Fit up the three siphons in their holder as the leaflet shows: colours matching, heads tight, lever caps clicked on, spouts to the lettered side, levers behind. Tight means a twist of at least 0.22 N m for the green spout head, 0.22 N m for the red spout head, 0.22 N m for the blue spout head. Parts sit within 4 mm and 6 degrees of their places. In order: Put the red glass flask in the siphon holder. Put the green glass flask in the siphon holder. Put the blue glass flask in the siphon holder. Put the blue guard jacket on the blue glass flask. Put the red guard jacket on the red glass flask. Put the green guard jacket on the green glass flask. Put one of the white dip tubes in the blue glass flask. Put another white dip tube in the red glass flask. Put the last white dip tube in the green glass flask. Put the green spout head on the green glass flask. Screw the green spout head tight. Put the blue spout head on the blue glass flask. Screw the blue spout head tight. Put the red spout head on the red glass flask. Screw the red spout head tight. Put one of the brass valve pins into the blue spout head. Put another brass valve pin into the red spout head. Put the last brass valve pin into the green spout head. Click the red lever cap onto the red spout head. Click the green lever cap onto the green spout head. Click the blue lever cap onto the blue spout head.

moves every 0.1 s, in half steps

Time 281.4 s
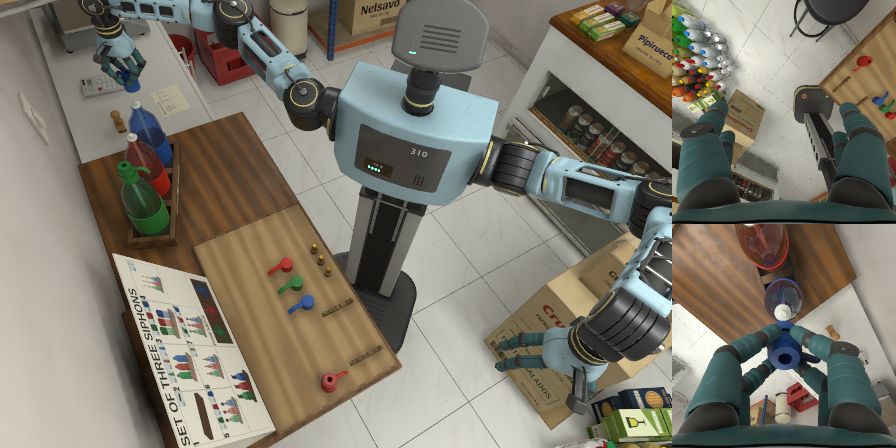C557 R372703491500600500401500513007t521490630i519514631m481512631r481489630e448658491 L598678300500600500406500533112t519566631i519434631m481434631r481566631e646641357

hold
hold
R503514493
R504530483500500502500
R503542477
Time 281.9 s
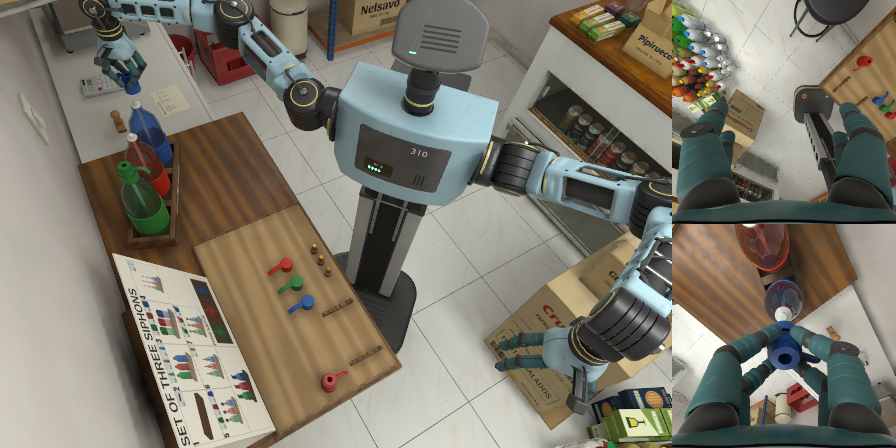C557 R372705490500600500401500513007t521490630i519514631m481512631r481489630e449658491 L598678300500600500406500533112t519566631i519434631m481434631r481566631e646641357

R503544477501500504500
R502540484
R502536490
R504530497
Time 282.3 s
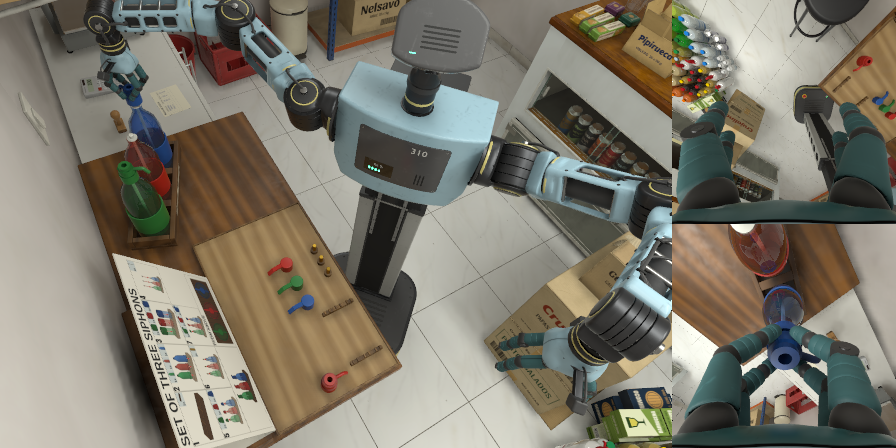C557 R372712487498600501401498513007t521490630i519514631m481512631r481489630e449660492 L598678300500600500406500533112t519566631i519434631m481434631r481566631e646641357

R504526499
hold
hold
hold
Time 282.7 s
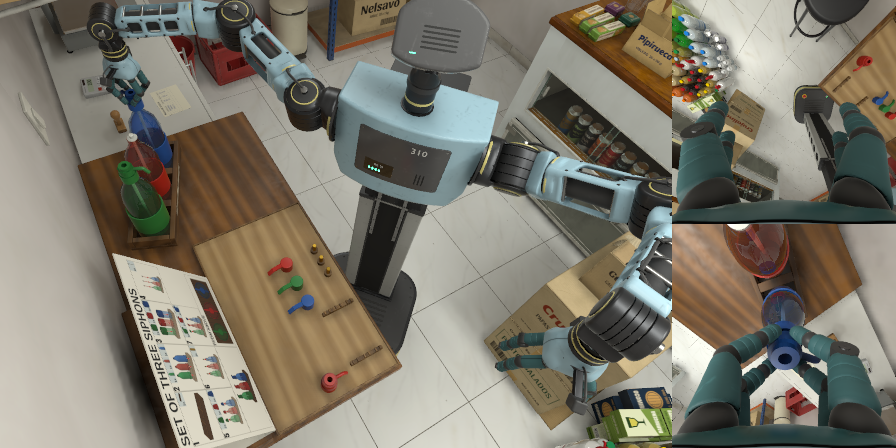C557 R372716486498600501401498513007t521490630i519514631m481512631r481489630e450661493 L598678300500600500406500533112t519566631i519434631m481434631r481566631e646641357

hold
hold
R505500503
R503502504500506500500
R504502501500530500500
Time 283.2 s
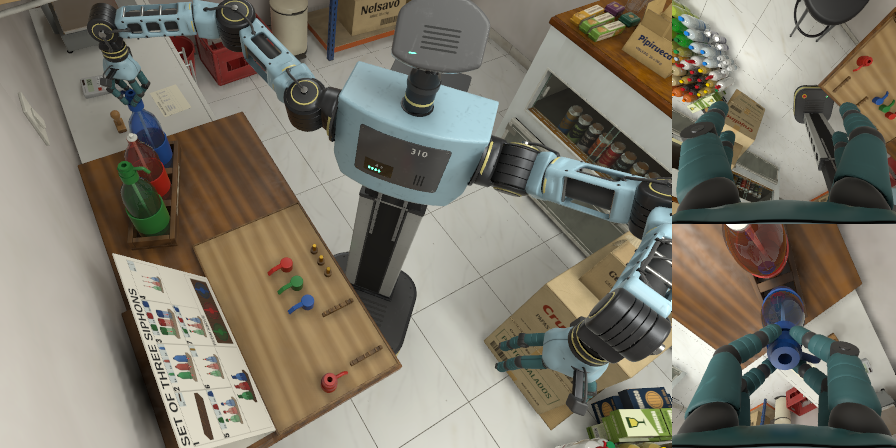C557 R372716486498600501401498515007t521490630i519514631m481512631r481489630e450661493 L598679300500600500406500533112t519566631i519434631m481434631r481566631e646641357

R504504501500560500500e498506500
R504504501498598500500
R502504502498626500500
R502504502498644500500
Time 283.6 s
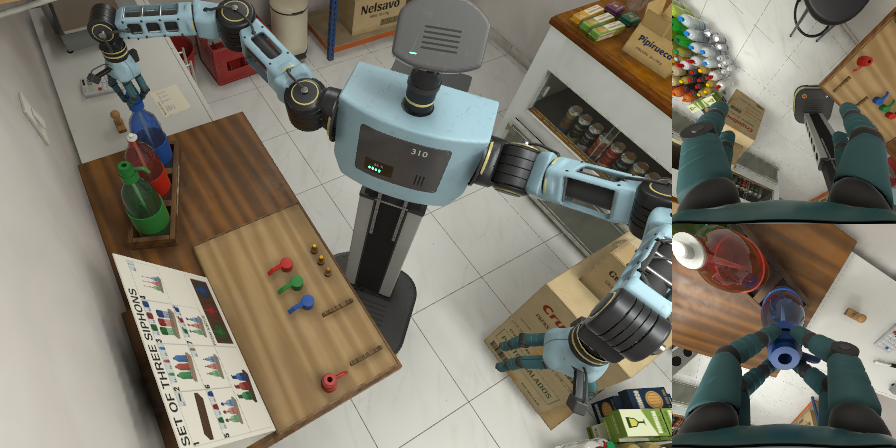C557 R372716486498600501423498564007t521490630i519514631m481512631r481489630e450661493 L598679300500600500406500533112t519566631i519434631m481434631r481566631e646641357

R502504502500652498500
R502504502500656500500e493492493
R502504500500656500500
R502504500500656500500
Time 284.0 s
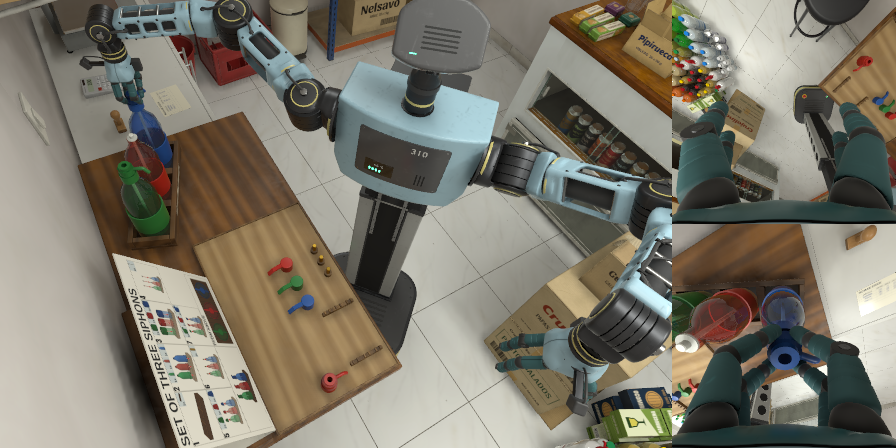C557 R372716486500600502487498599007t521490630i519514631m481512631r481488630e449659491 L598679300500600500406500533112t519566631i519434631m481434631r481566631e646641357

R502504502500656500500
R502504502500656500500e493494493
R502504502500656500500
R500504502500656500500
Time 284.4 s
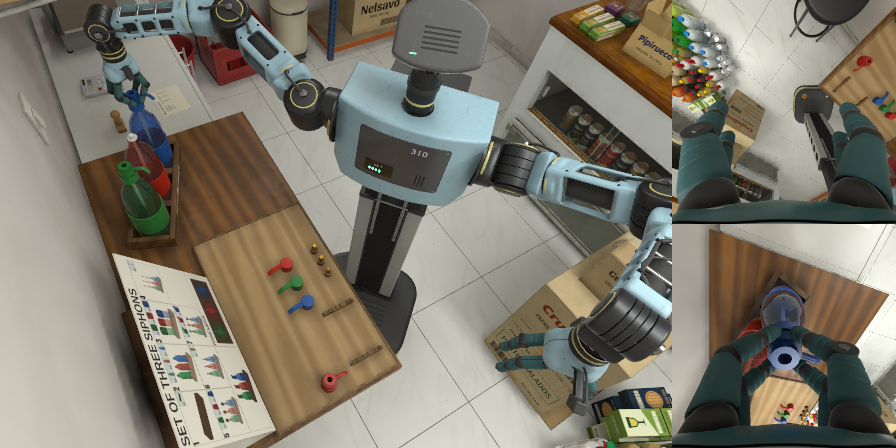C557 R372716486502600501575498566007t521490630i519514631m481512631r481488630e448657490 L598679300500600500406500533112t519566631i519434631m481434631r481566631e646641357

R500504502500656500500
R500504502500656500500e497492494
R502504502500656500500
R502504502500658500500
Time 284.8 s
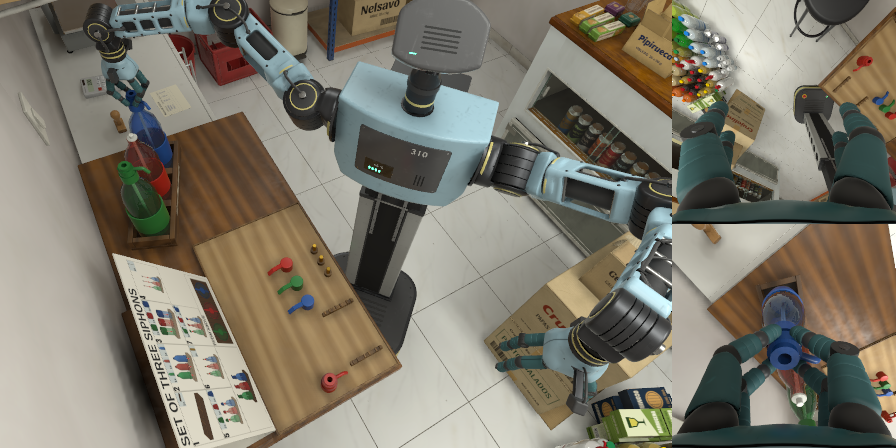C557 R372717486501600499599498485007t521490630i519514631m481512631r481488630e447656489 L598679300500600500406500533112t519566631i519434631m481434631r481566631e646641357

R503504504500656500500
R503504504500656500500e499486496
R503504504500656498500
R503504504500656498500
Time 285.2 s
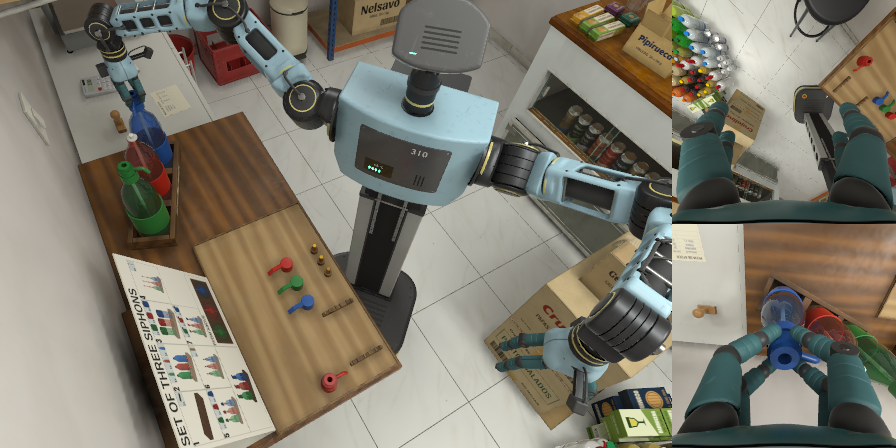C557 R372717486501600498552498415007t521490630i519514631m481512631r481488630e448653489 L598679300500600500406500533112t519566631i519434631m481434631r481566631e646641357

R503504504500656500500e501484496
R503504504500656500500
R504504501500656500500
R504504501500656498500
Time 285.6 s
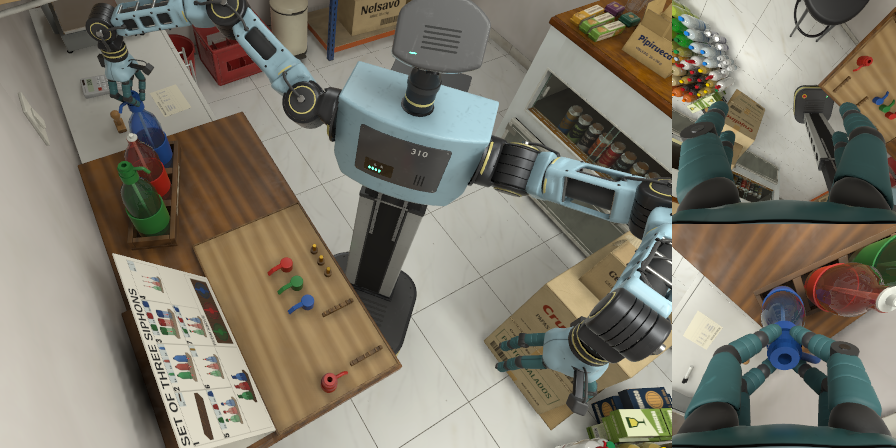C557 R372717486499600498469498405007t521490630i519514631m481512631r481488630e448650488 L598679300500600500406500533112t519566631i519434631m481434631r481566631e646641357

R504504501500654498500
R504504501500638500500e498482488
R504504501500614500500
R504504501500576500500
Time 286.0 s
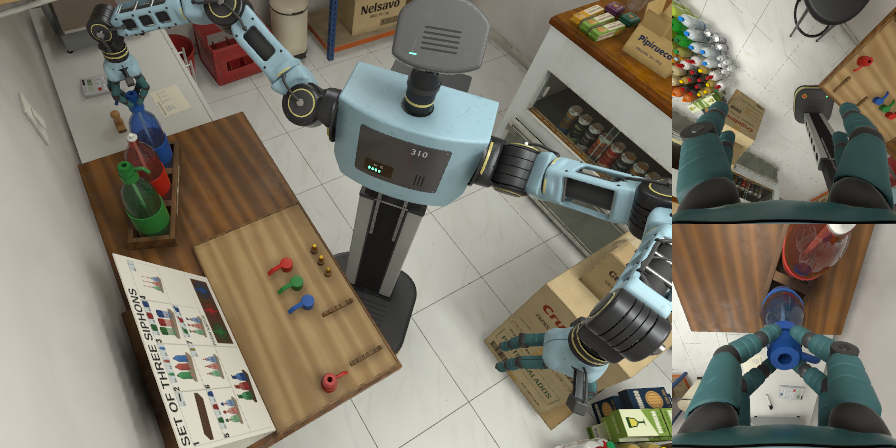C557 R372717486498600500413498450007t521490630i519514631m481512631r481489630e448646485 L598679300500600500406500533112t519566631i519434631m481434631r481566631e646641357

hold
hold
hold
hold
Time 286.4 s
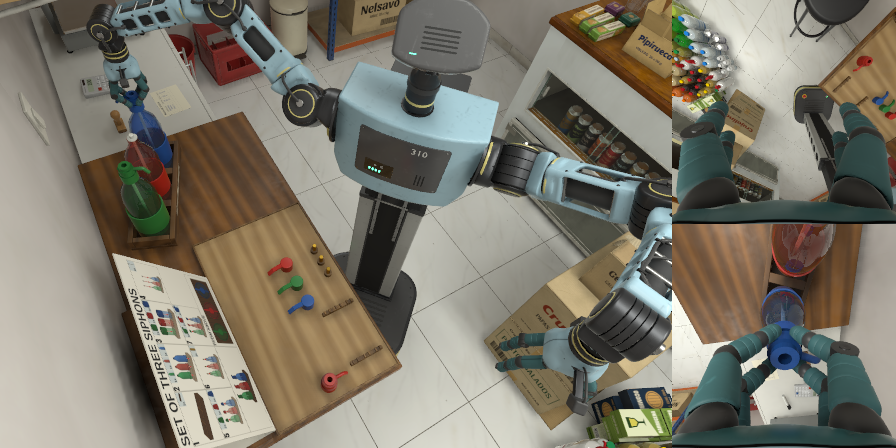C557 R372717486498600500408498461007t521490630i519514631m481512631r481488630e448646485 L598679300500600500406500533112t519566631i519434631m481434631r481566631e646641357

hold
R502502502t498523486i500463474m500464474r500535475
Rt498511494i500478488m500480488r500520489
R502500502t499495500i500499498m500501498r500498498
R502498502t499488501i500508500m500510500r500490500
R504492501t499487502i500509501m500511501r500489501
R504484501t497490502i500509501m500511502r500490502
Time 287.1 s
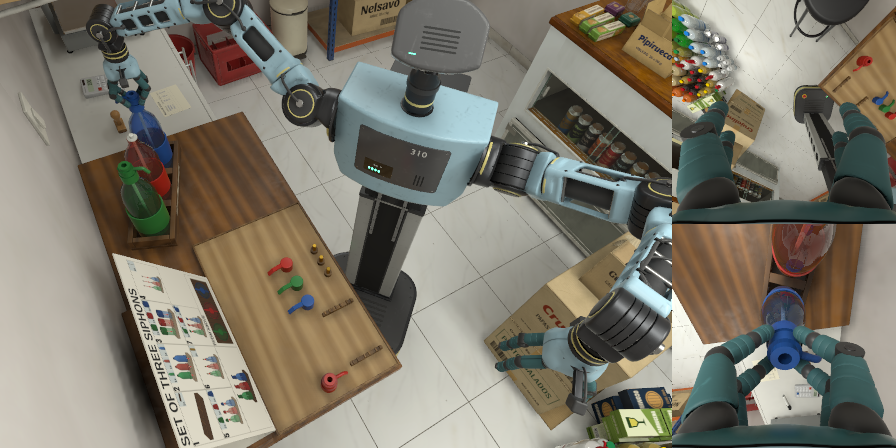C557 R372717487498600500408498461023t520480630i519519631m481517630r481482630e448646485 L598678300500600500406500533112t519566631i519434631m481434631r481566631e646641357

R504472499t498497500i500505500m500509501r500496501
R502462498500496500500t499501500i500501500m500507501
R502468498500472500500i500499500r500501500
R502480500500440500500m500499500
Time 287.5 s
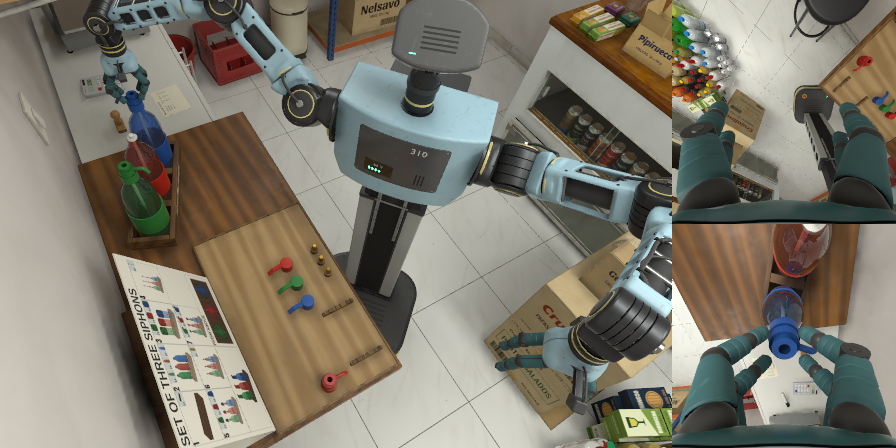C557 R372712486498600500410498457029t519478631i519523631m481526631r481478631e449644484 L598678300500600500406500533112t519566631i519434631m481434631r481566631e646641357

R502492502500402500500i500499500m500496500
R502496502498374500500i500499500
R502498502500358500500e500526516
R502500502500350500500
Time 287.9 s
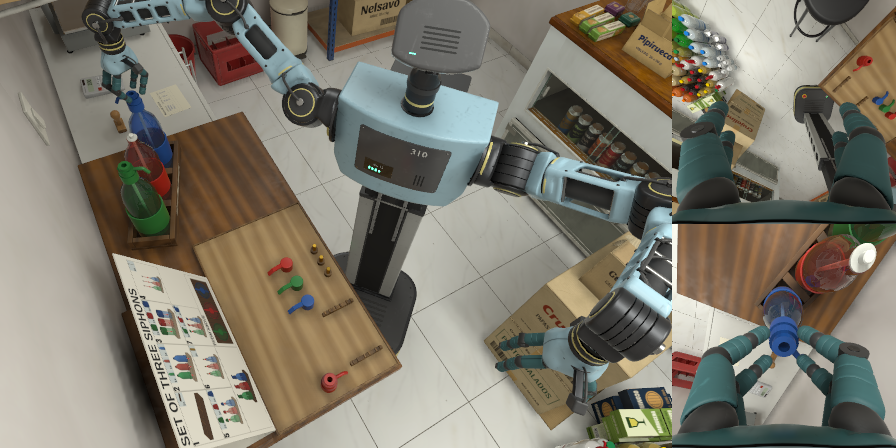C557 R372711486499600498451498413027t519478631i519522631m481522631r481478631e449646486 L598678300500600500406500533112t519566631i519434631m481434631r481566631e646641357

R502500502500348500500
R502498502500348500500
R502498502500348500500
R502498502500346500500e497522507
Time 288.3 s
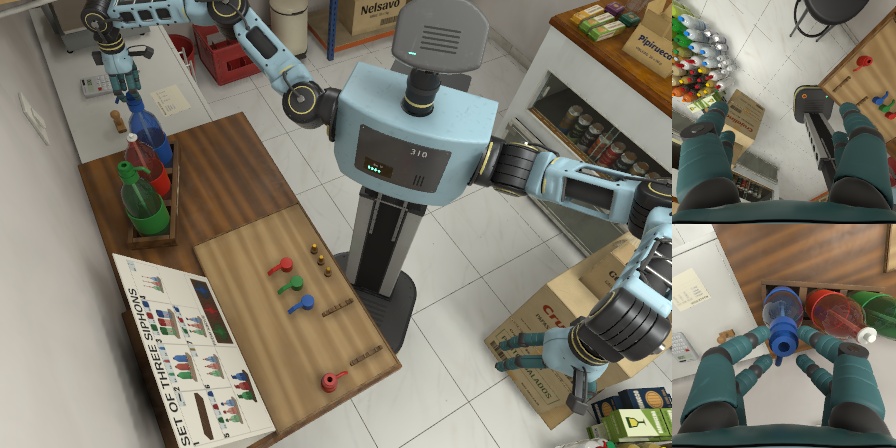C557 R372711486501600498534498406027t519478631i519522631m481522631r481478631e448650488 L598678300500600500406500533112t519566631i519434631m481434631r481566631e646641357

R502500500500346500500
R502500500500346500500
R502498502500346502500
R504498501500346502500
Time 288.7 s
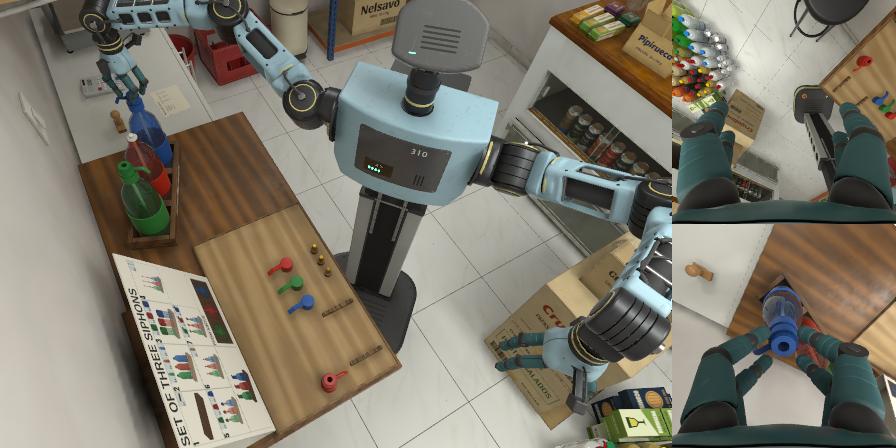C557 R372711486502600499594498465027t519478631i519522631m481522631r481478631e448653489 L598678300500600500406500533112t519566631i519434631m481434631r481566631e646641357

R504498501500346502500e501514508
R504498501500346500500
R502498502500346500500
R502498502500348500500
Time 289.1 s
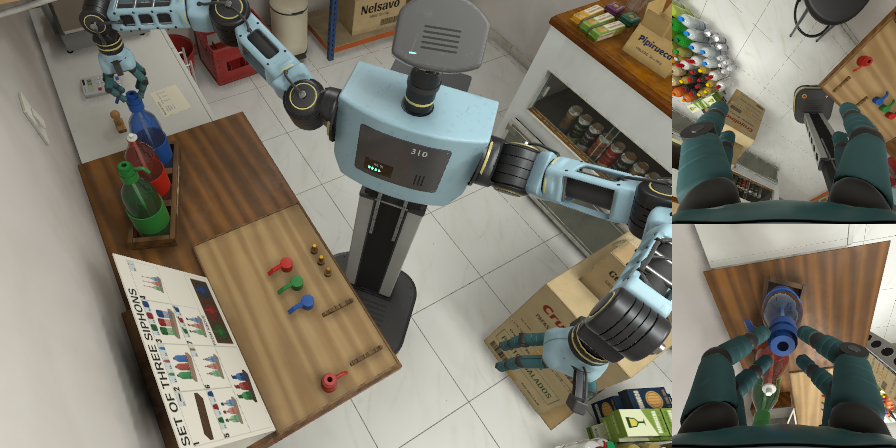C557 R372711486502600501587498549027t519478631i519522631m481522631r481478631e448655489 L598678300500600500406500533112t519566631i519434631m481434631r481566631e646641357

R502500500500348500500
R502500502500348502500e503514510
R502498502500346502500
R502498502500346500500
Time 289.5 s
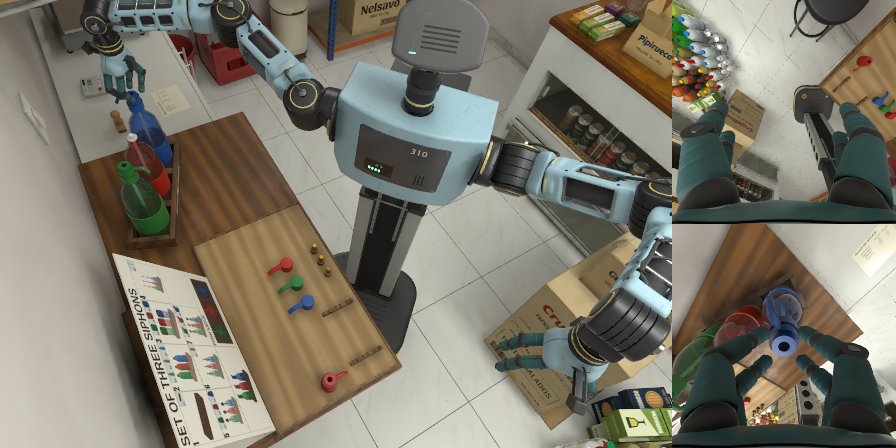C557 R372711486501600502531498595027t519478631i519522631m481522631r481478631e448657491 L598678300500600500406500533112t519566631i519434631m481434631r481566631e646641357

R504498501500346500500
R504498501500346500500
R504498501500346500500e507514509
R503498504500350500500
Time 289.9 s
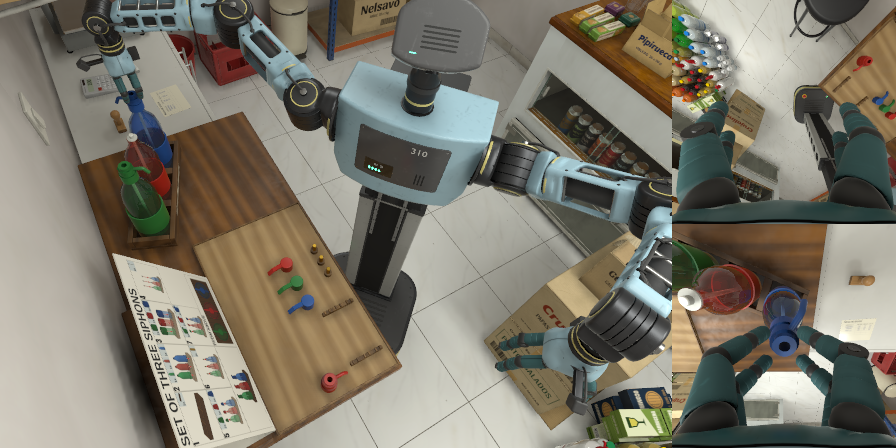C557 R372711486499600502438498579027t519478631i519522631m481522631r481478631e449658492 L598678300500600500406500533112t519566631i519434631m481434631r481566631e646641357

R502498502500366500500
R502502502500390500500
R502512502500428500500
R502524502500462500500t500505500i500495500m500495500r500505500
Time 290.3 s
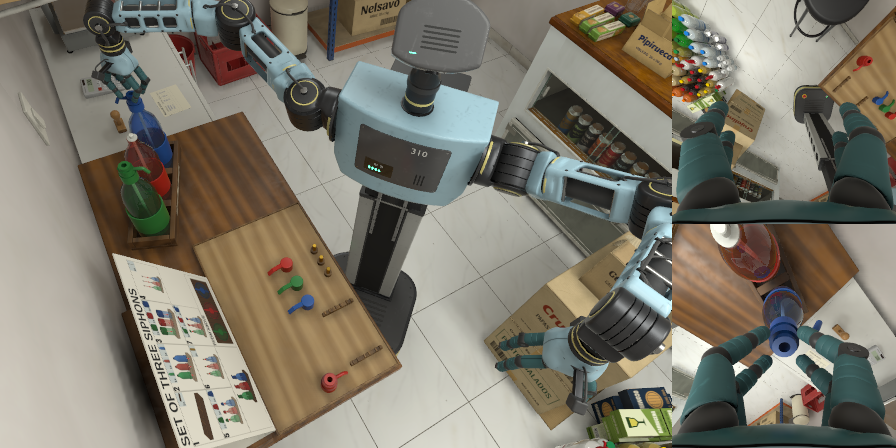C557 R372712486498600501403498525027t519478631i519522631m481522631r481478631e449660492 L598678300500600500406500533112t519566631i519434631m481434631r481566631e646641357

R502530502
R502528502t500505500m500495500r500505500
R502520502t500505500i500495500m500495500r500505500
Rt500505500m500495500r500505500
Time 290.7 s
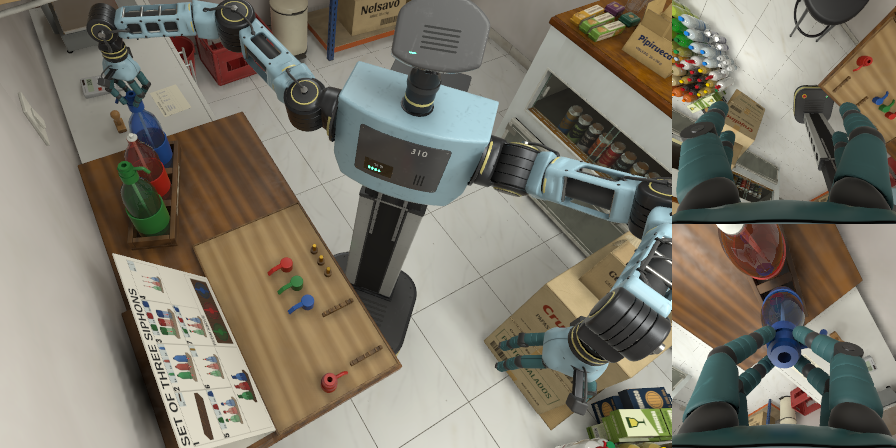C557 R372717486498600501402498518016t519484631i519517631m481516631r481484631e449661493 L598678300500600500406500533112t519566631i519434631m481434631r481566631e646641357

R504504501t500505500i500498500m500495500r500499500
R502504502500504500500t500505498i500492497m500491497r500508497
R502506502500528500500t500515492i500474487m500475486r500525487
R502506502500560500500t500524486i500461475m500462474r500537476e498504500
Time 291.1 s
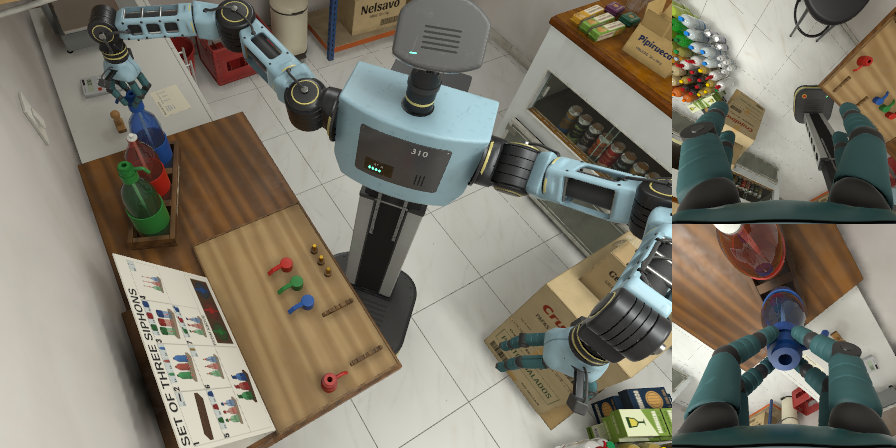C557 R372717486498600501402498522010t519488630i519514631m481514631r481487630e449661493 L598679300500600500406500533112t519566631i519434631m481434631r481566631e646641357

R502504502500600500500t500526484i500460471m500460470r500539472
R502504502500630500500t499525485i500461472
R502504502498648500500m500461471
R502504502500654500500e497494494
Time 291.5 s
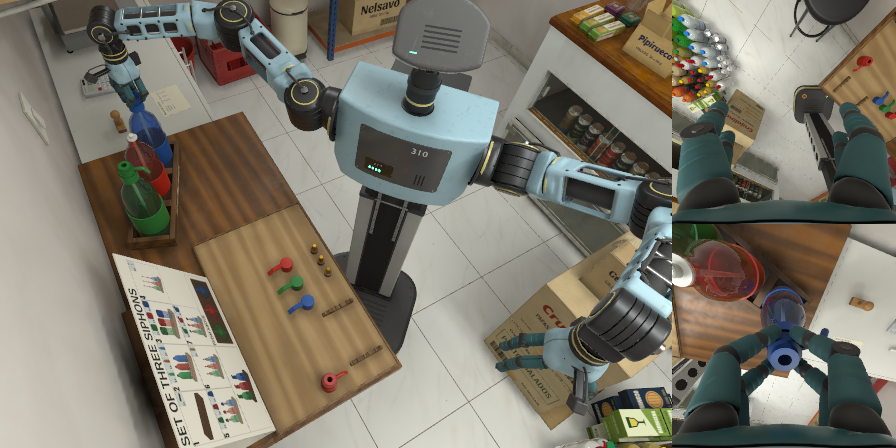C557 R372717486499600502434498575007t520490629i519513630m481513631r481487630e449660492 L598679300500600500406500533112t519566631i519434631m481434631r481566631e646641357

R502504502500658500500
R502504502500658500500
R502504502500660500500
R502504502500658500500e497494494
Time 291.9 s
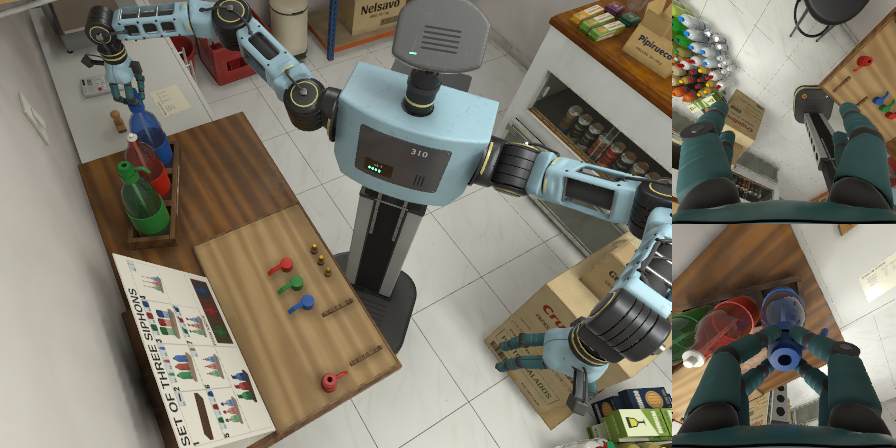C557 R372717486501600502515498599007t520490629i519513630m481513631r481487630e448659491 L598679300500600500406500533112t519566631i519434631m481434631r481566631e646641357

R502504502500658500500
R502504502500658500500
R502504502500660500500
R502504502500660500500e499490496
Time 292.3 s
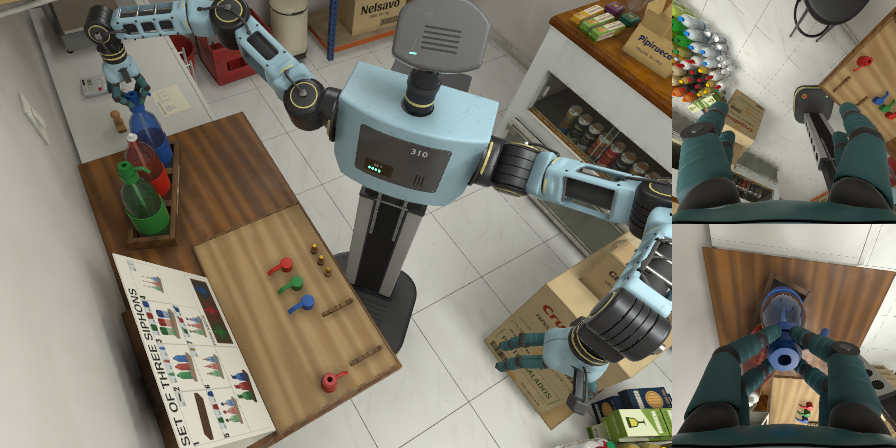C557 R372717486502600500586498551007t520490629i519513630m481513631r481487630e447657490 L598679300500600500406500533112t519566631i519434631m481434631r481566631e646641357

R502504502500660500500
R502504502500658500500
R504504501500658498500
R504504501500658498500e501488496
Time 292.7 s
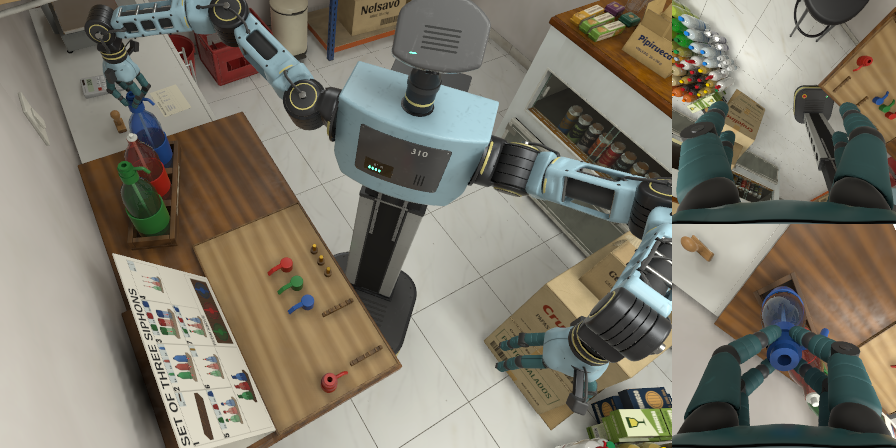C557 R372718486501600499594499466007t520490629i519513630m481513631r481487630e448655489 L598678300500600500406500533112t519566631i519434631m481434631r481566631e646641357

R504504501500660498500
R502504502500660498500
R502504502500660500500e501484496
R504504501500658498500
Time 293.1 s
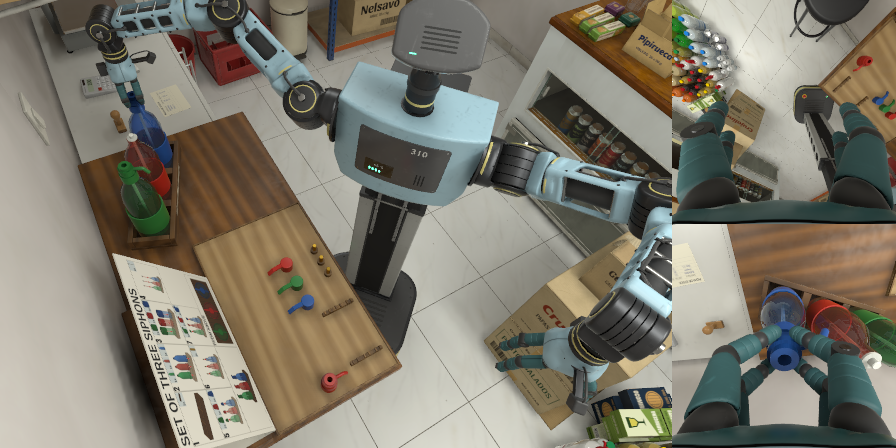C557 R372718486500600498533498406007t520490629i519513630m481513631r481487630e448652488 L598678300500600500406500533112t519566631i519434631m481434631r481566631e646641357

R504504499500658500500
R504504499500658498500
R502504500500660500500e500478488
R502504500498656500500
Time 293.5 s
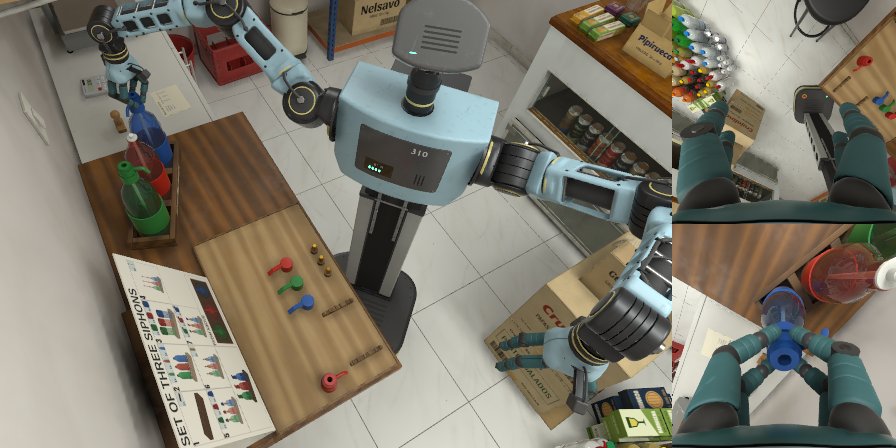C557 R372718486499600499448499415007t520490629i519513630m481513631r481487630e448649487 L598678300500600500406500533112t519566631i519434631m481434631r481566631e646641357

R504504501498640500500
R504504501498616500500
R502504500500576500500
hold
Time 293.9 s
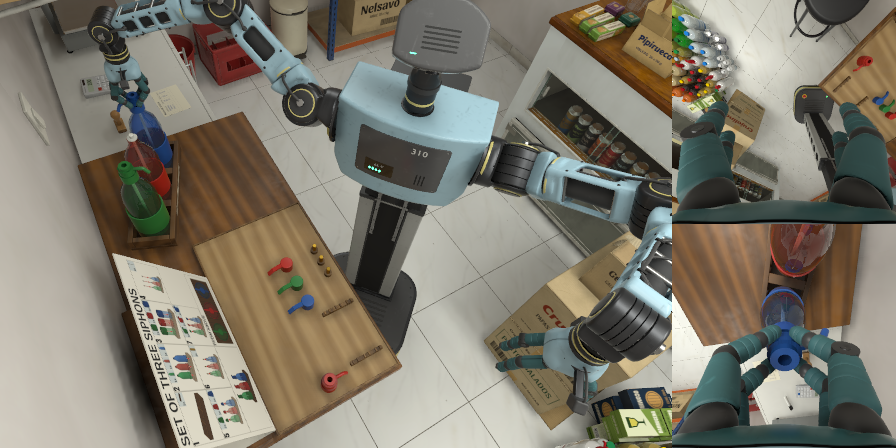C557 R372718486498600500406498466007t520490629i519513630m481513631r481487630e448645485 L598679300500600500406500533112t519566631i519434631m481434631r481566631e646641357

hold
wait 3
R502502502t498521488i500465476m500464475r500535476
R502500502t499509495i500480489m500479488r500520489
Rt499494501i500500499m500500499r500499499
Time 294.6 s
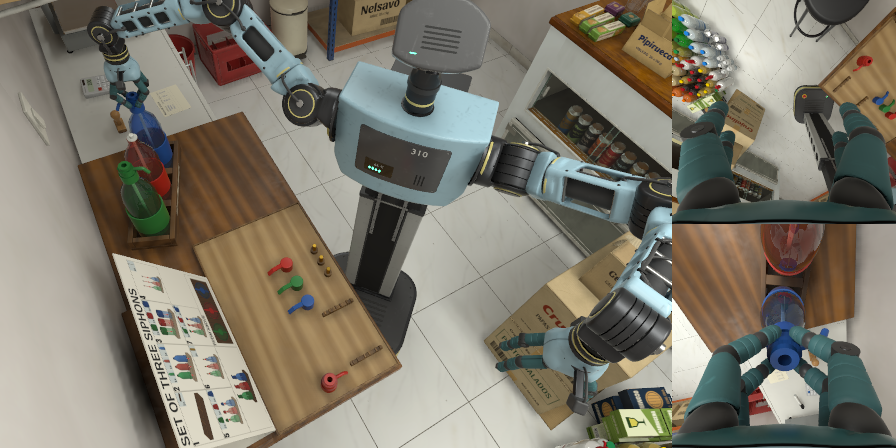C557 R372718486498600500404498473007t520490629i519513630m481513631r481487630e448645484 L598679300500600500406500533112t519566631i519434631m481434631r481566631e646641357

R502498502498502500500t499489502i500508501m500509500r500491501
R504492501t499487503i500510502m500510501r500490502
R504484501t498490502i500510502m500510501r500491502
R502470502500500500500t499497501i500505501m500504501r500496501
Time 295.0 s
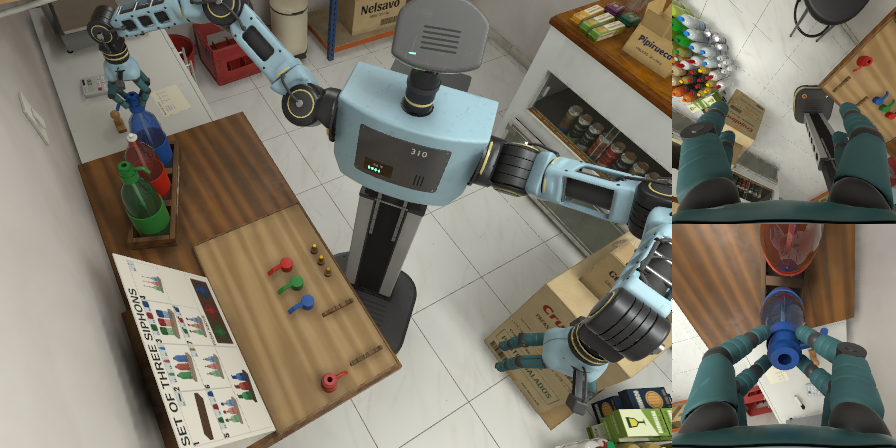C557 R372717486498600500404498473028t519477632i519521631m481521631r481478631e448645484 L598678300500600500406500533112t519566631i519434631m481434631r481566631e646641357

R502462502500496500500t499501500m500501500r500499500
R502468502500472500500m500499500r500501499
R502480502500442500500i500499500e503508510
R502492502500406500500r500501500e502520516
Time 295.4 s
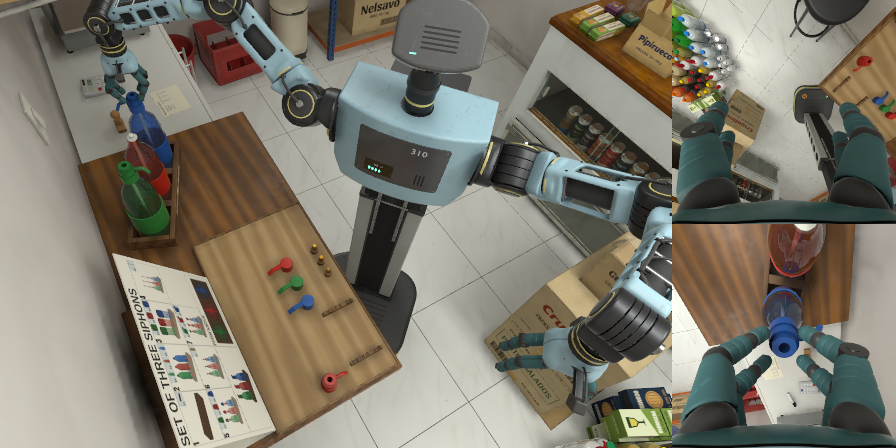C557 R372712486498600500408498461029t518478632i519523632m481522631r481478631e449644485 L598678300500600500406500533112t519566631i519434631m481434631r481566631e646641357

R502498502500378500500
R502500502500362500500
R502498502500356500500
R502498502500354500500
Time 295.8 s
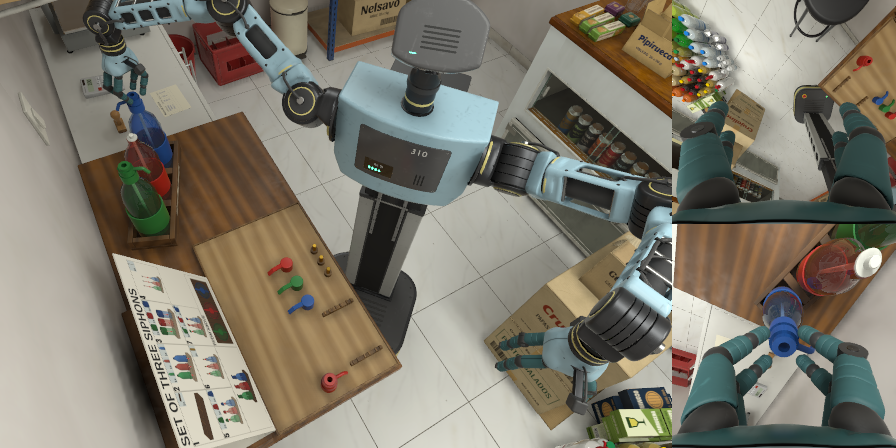C557 R372712486499600498456498410028t518478632i519522632m481522631r481478631e449648487 L598678300500600500406500533112t519566631i519434631m481434631r481566631e646641357

R502498502500352500500
R502500502500350500500e497526509
R502500500500350500500
R502500500500352500500
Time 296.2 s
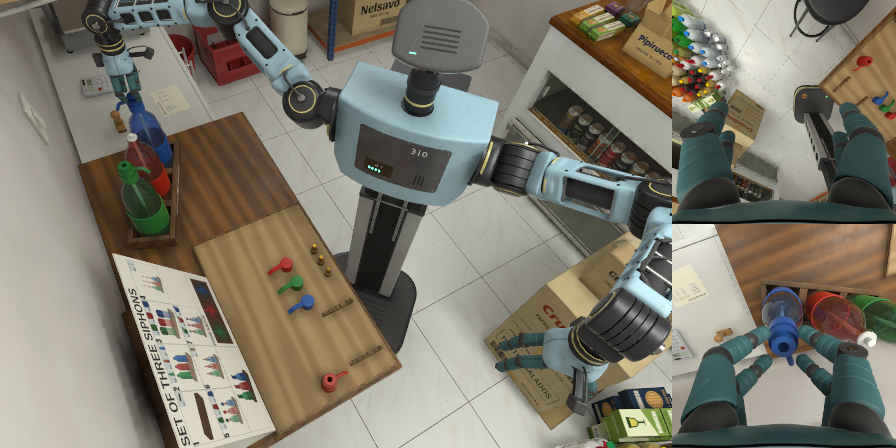C557 R372712486501600498537498407028t518478632i519522632m481522631r481478631e448651488 L598678300500600500406500533112t519566631i519434631m481434631r481566631e646641357

R502498502500352502500
R502498502500352502500
R502498502500352502500
R502498502500352500500e499518504
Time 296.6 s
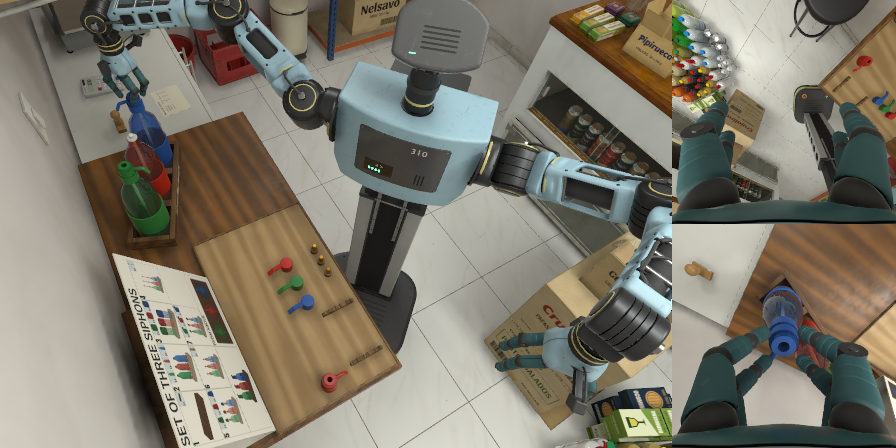C557 R372712486502600499594498465028t518478632i519522632m481522631r481478631e448653489 L598678300500600500406500533112t519566631i519434631m481434631r481566631e646641357

R504498501500350500500
R502498502500350500500
R502500502500352502500
R502500500500352502500
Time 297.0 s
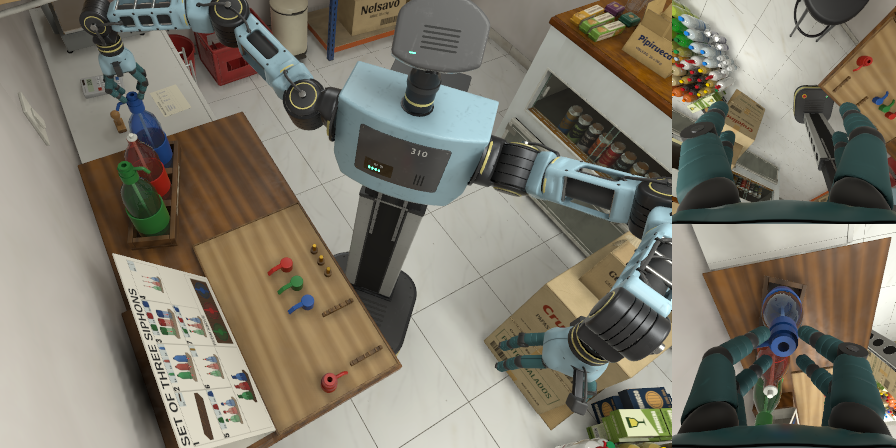C557 R372712486502600500588498547028t518478632i519522632m481522631r481478631e448656489 L598678300500600500406500533112t519566631i519434631m481434631r481566631e646641357

R504498501500352502500e505512509
R504498501500352500500
R504498501500352500500
R502498502500350500500
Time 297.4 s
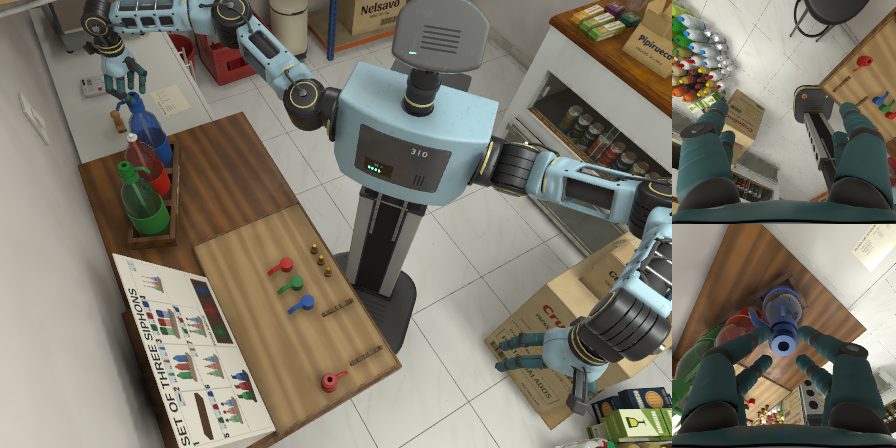C557 R372712486501600502525498597028t518478632i519522632m481522631r481478631e448657491 L598678300500600500406500533112t519566631i519434631m481434631r481566631e646641357

R502498502500354500500
R502498502500370500500e503512506
R502500502500392500500
R502512502500430500500
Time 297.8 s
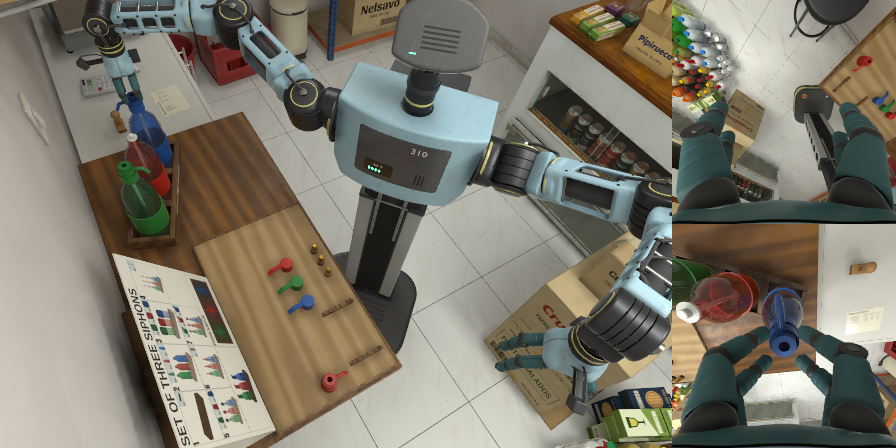C557 R372712486499600502452498588028t518478632i519522632m481522631r481478631e449659491 L598679300500600500406500533112t519566631i519434631m481434631r481566631e646641357

R502524502500462500500t500506500i500494500m500495500r500505500
R502530502
R504530501t500506500i500494500m500495500r500505500
Rt500504500i500494500m500495500r500505500
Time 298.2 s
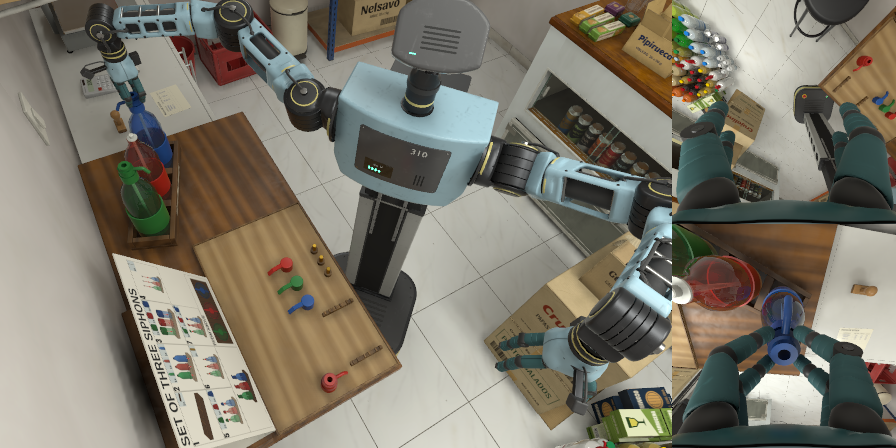C557 R372717486499600502438498579017t518483632i519517632m481518631r481483631e449660492 L598678300500600500406500533112t519566631i519434631m481434631r481566631e646641357

R504510501t500501499i500494499m500498500r500505500
R502506502i500493499m500500499r500505500
R502506502500506500500i500493499r500506499
R502506502500528500500r500506500
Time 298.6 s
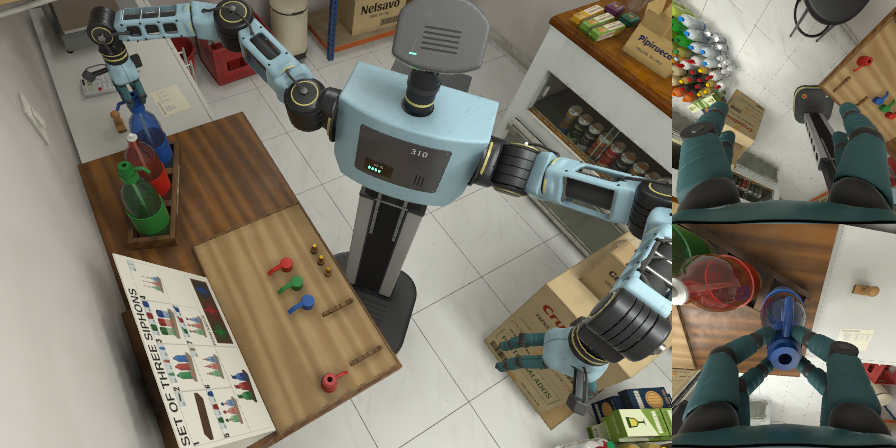C557 R372718486499600502438498579015t518484631i519515632m481517631r481486632e449661492 L598679300500600500406500533112t519566631i519434631m481434631r481566631e646641357

R502506502500558500500i500492499r500506499
R502506502500594500500m500501500r500507499
R501508504500622500500r500508499e497498496
R501508504500640500500i500490498e495502497
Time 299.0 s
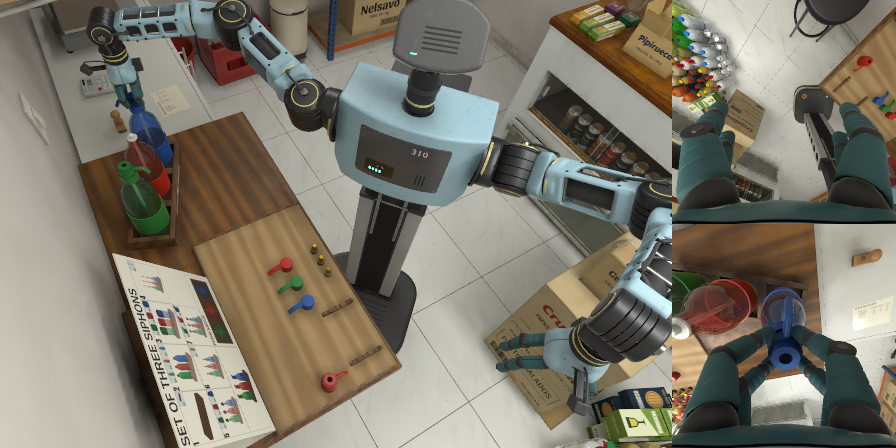C557 R372718486499600502477498597015t518484631i519515633m481519631r481487633e448659491 L598679300500600500406500533112t519566631i519434631m481434631r481566631e646641357

R503508504500648500500r500509498e493496495
R503510504500650498500i500493498r500506498e495494493
R503510504498650498500t500511496i500477489m500483494r500522489e493492493
R501510504500650500500t500522489i500463476m500468483r500537476e497494494
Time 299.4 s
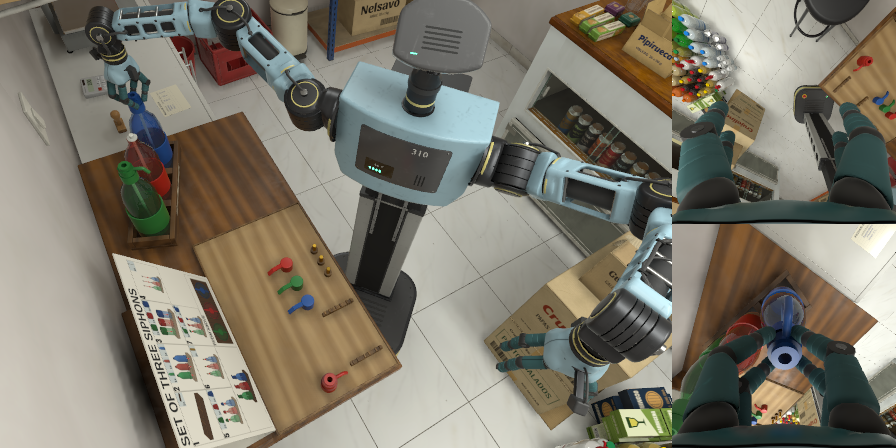C557 R372718486501600501556498583013t518485631i519514633m481516630r481487633e448659491 L598679300500600500406500533112t519566631i519434631m481434631r481566631e646641357

R500510502500652500500t500528484i500454464m500461474r500546464e497494496
R502510502500652500500
R502510502500652498500i500455465
R502510502500650498500
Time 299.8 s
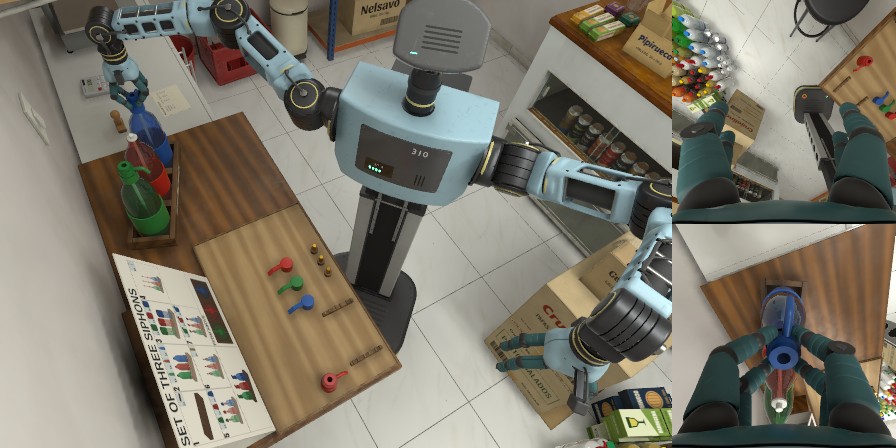C557 R372718486501600500599499514011t520486630i519513633m481513629r481487633e447657490 L598679300500600500406500533112t519566631i519434631m481434631r481566631e646641357

R502510502500650498500
R502510502500650500500e502488498
R502510502500650500500e502492500
R502510502498650498500
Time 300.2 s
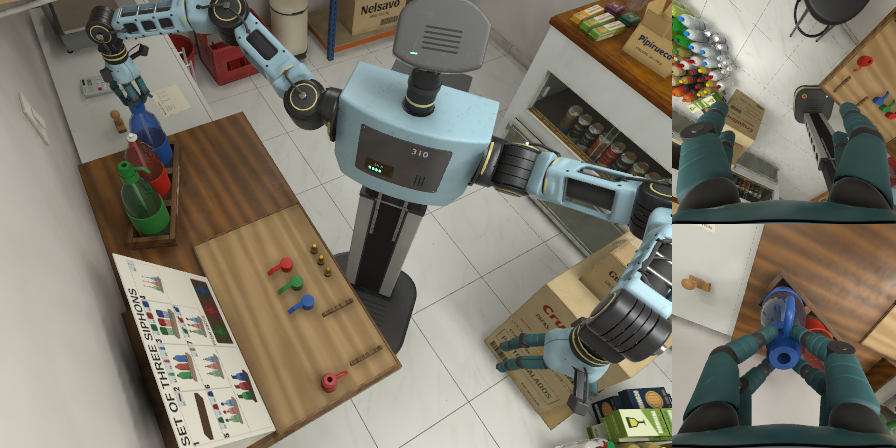C557 R372718486501600499577499436011t520487630i519513633m481513629r481487633e448655489 L598679300500600500406500533112t519566631i519434631m481434631r481566631e646641357

R500512502498652498500
R500512502498652498500
R502512502500652498500
R502512502500650498500e503484493
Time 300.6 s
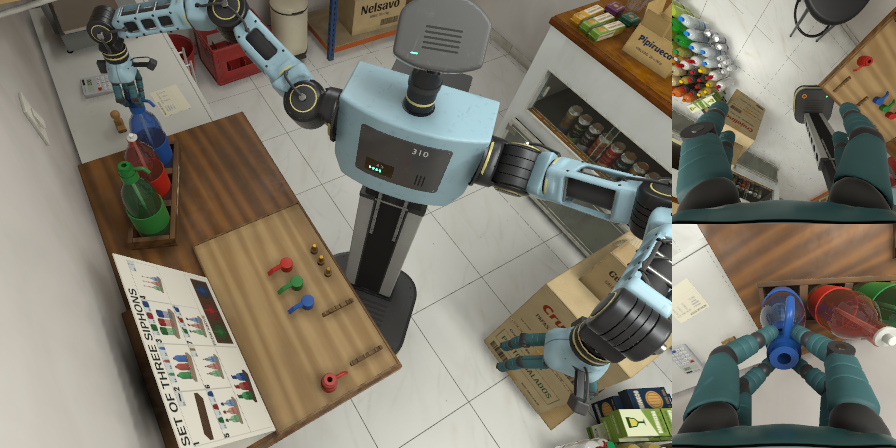C557 R372718486500600498503498400011t520487630i519514633m481513629r481488633e448652488 L598679300500600500406500533112t519566631i519434631m481434631r481566631e646641357

R502512502500650500500
R502512502500650500500
R502512502498648500500
R502512500498632498500
